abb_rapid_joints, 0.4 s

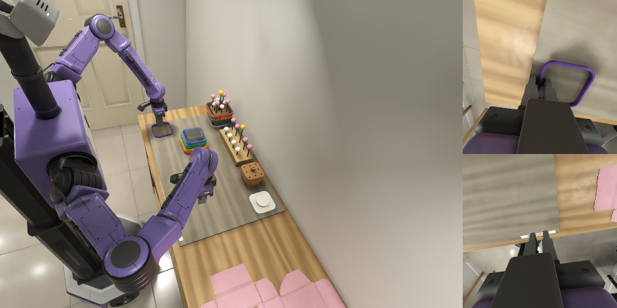R joints 131 77 51 124 -49 -104 83, 412 -312 191, 0 0 -100, -11 -99 0, 14. L joints 131 32 8 110 -49 -37 41, 449 311 26, 0 0 -100, -4 -100 0, 18. Torso joints 756. Base. Camera 184 -753 989, 40 54 -74, 87 -48 12
T_ROB_R: MoveAbsJ [131.4,76.7,50.9,123.9,-49.2,-104.1,83.0], vmax, fine, tool0;
T_ROB_R: g_MoveTo 14.1;
T_ROB_L: MoveAbsJ [130.6,32.0,8.2,110.1,-49.2,-36.8,41.4], vmax, fine, tool0;
T_ROB_L: g_MoveTo 18.1;
Set_torso [755.8];
Set_base [0.0,0.0,0.0];

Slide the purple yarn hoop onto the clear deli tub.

T_ROB_R: MoveAbsJ [131.4,76.4,50.9,123.8,-49.1,-104.2,83.0], vmax, fine, tool0;
T_ROB_L: MoveAbsJ [130.8,31.9,8.2,110.2,-48.9,-36.9,41.7], vmax, fine, tool0;
T_ROB_L: g_MoveTo 0.1;
